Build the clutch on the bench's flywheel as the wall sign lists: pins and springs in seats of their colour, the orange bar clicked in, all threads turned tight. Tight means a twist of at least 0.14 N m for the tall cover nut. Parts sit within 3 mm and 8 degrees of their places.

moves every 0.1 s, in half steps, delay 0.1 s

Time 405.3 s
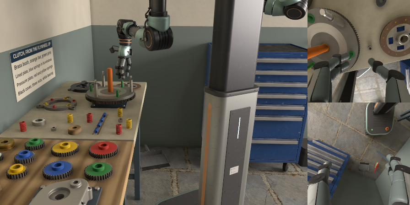C519 R603558652500600500412500453126t500425646i512574647m488574647e668503607 L464588610495600495538507592046t500532646i512469647m488469647e504534540

L502544618504500496500
L500544612504500496500
L500542602504500498500
L501532584504500498500
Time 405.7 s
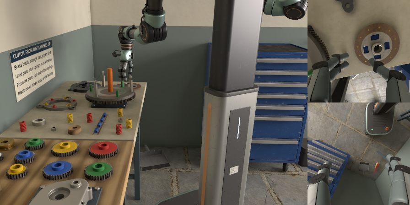C519 R603558653500600500412500453126t500425646i512574647m488574647e668503607 L464597634498600496538505592048t500533646i512468647m488468646e499529562

L502524566
L501512538
hold
hold
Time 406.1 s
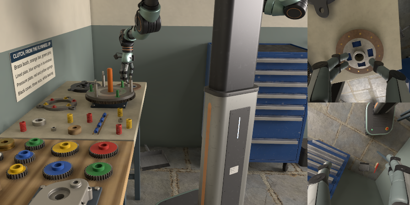C519 R603558653500600500412500453126t500425646i512574647m488574647e668503607 L465602647499600497538504593048t500533646i512468647m488468646e494521577

hold
L500500496
hold
L500506498502500498500
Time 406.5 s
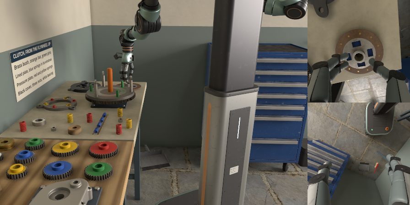C519 R603558652500600500412500453126t500425646i512574647m488574647e668503607 L465602646499600497538503593048t500533646i512468647m488468646e494521577

L500514498
L500522496
L498524498
L498520498
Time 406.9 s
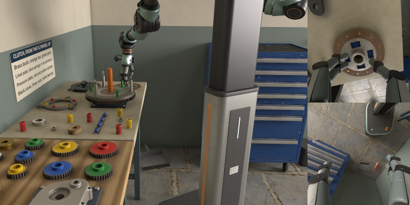C519 R603558652500600500412500453126t500425646i512574647m488574647e668503607 L465605646500600498538502593048t500533646i512468647m488468646e493520577

L500512498t500498500i500502500m500501500
L500504498502498500500t500489500i500510500m500510500
Lt500487500i500512500m500512500
Lt500494500i500507500m500511500
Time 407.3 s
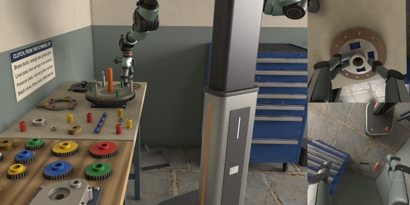C519 R603558652500600500412500453126t500425646i512574647m488574647e668503607 L465608647500600498537502593037t500527646i512473647m488473647e492519579

Li500502500m500505500
Lt500486495i500509497m500508497
Lt500470486i500521492m500519492
Lt500470486i500522492m500520492
Lt500471486i500522492m500521492
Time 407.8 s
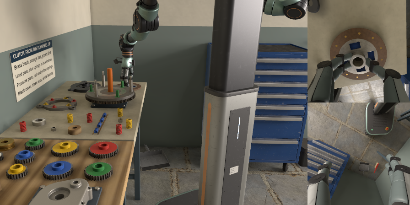C519 R603558652500600500412500453126t500425646i512574647m488574647e668503607 L465608647500600498537502593027t500522645i512478646m488477646e492519578

L500490496t500470485i500524491m500523491
L500482496t500469485m500524491
L494462492t500466482i500527488m500526489
L487440484t500463479i500530487m500529487
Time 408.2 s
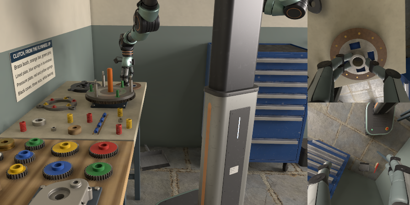C519 R603558653500600500412500453126t500425646i512574647m488574647e668503607 L465606646500600498537502593027t500522645i512478646m488477646e492520578

L473414465t500461477i500532485m500531486
L458400446
L445398430500498500500
L441402420t500462478
